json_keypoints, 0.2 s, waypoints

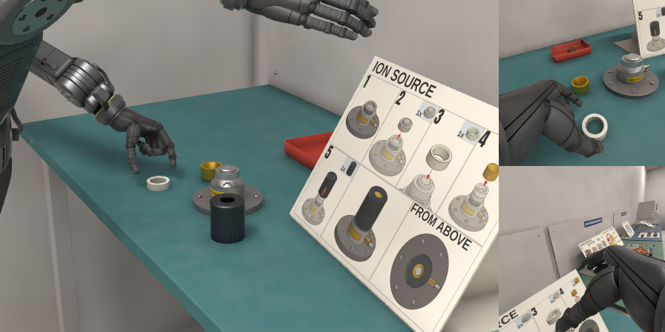R 514 -285 388, 80 16 -58, 36 -90 24, 81, tips 13 -10 103, 18 89 104, 3 90 105, -11 90 102, -24 88 86. L 406 195 39, 6 -51 -86, -99 -11 0, 41, tips 13 -3 105, 12 -76 106, 5 -37 62, -8 -34 55, -18 -33 50. Base. Camera 47 -1139 575, 35 86 -37, 92 -38 0
{"right": {"points": [418.5, -304.2, 457.8, 495.8, -239.1, 375.8, 532.1, -329.9, 399.8], "thumb": [12.5, -10.4, 103.3], "index": [17.8, 89.0, 104.3], "middle": [3.3, 89.6, 105.3], "ring": [-10.6, 89.9, 102.2], "little": [-23.6, 87.9, 85.8]}, "left": {"points": [399.0, 256.9, 141.7, 375.5, 191.7, 39.1, 435.9, 198.5, 38.9], "thumb": [13.1, -3.0, 104.6], "index": [12.3, -76.0, 105.6], "middle": [5.2, -36.8, 62.3], "ring": [-7.9, -33.7, 55.1], "little": [-18.2, -33.0, 49.6]}, "base": [0.0, 0.0, 0.000]}

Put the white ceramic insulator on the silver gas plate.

{"right": {"points": [418.1, -304.1, 458.0, 495.4, -239.0, 376.0, 531.7, -329.8, 400.0]}, "left": {"points": [400.5, 248.2, 129.1, 379.7, 183.4, 26.5, 434.7, 189.6, 26.4], "thumb": [12.1, -7.0, 104.6], "index": [12.3, -73.0, 105.6], "middle": [5.3, -36.8, 62.4], "ring": [-8.0, -33.7, 55.1], "little": [-18.1, -33.0, 49.7]}, "base": [0.7, -0.6, 0.000]}
